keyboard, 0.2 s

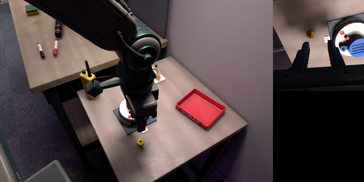R -6 413 288, 0 100 0, -35 0 94, 34. Base. Camera 511, -2 73 69, 100 2 0

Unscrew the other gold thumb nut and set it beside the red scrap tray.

> a5 r14 w17 e21
